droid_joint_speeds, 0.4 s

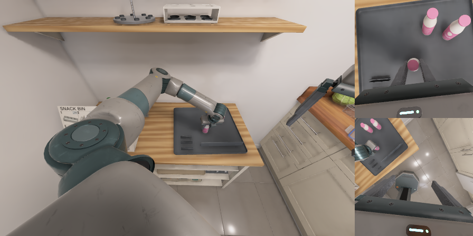R joints 120 28 -97 108 -63 89 -102, 515 -87 456, 0 0 -100, 0 -100 0, 128. L joints 78 40 -106 101 -123 78 120, 631 288 52, 22 26 -94, 76 -65 0, 40. Torso joints 815. Base. Head 45 47. Camera 113 57 720, 48 48 -73, 71 -71 0

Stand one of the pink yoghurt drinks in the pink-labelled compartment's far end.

[0.00, 0.00, 0.00, 0.00, 0.00, 0.00, 0.00, 0.00, 0.12, 0.07, 0.05, 0.13, 0.10, 0.11, -0.03, 0.77, 0.000, 0.000, 0.000, 0.000, 0.00, 0.00]
